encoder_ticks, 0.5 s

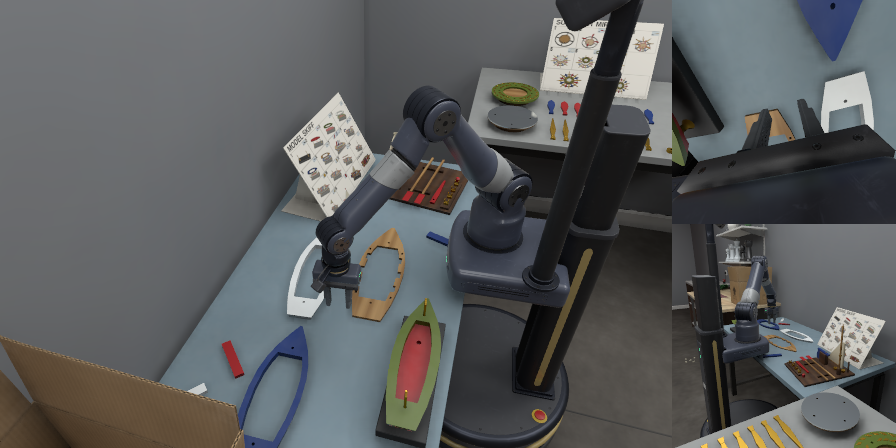R joints -41 48 82 0 50 128, 430 321 839, 0 0 -100, 100 5 0, 40. Torso joints 478. Base. Camera 182 1120 1788, 22 -74 -64, -97 -26 -4
1584,2590,2981,2052,2620,3503,40,478,0,0,2048

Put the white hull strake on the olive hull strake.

1760,2681,2867,2046,2644,3311,40,478,0,0,2048
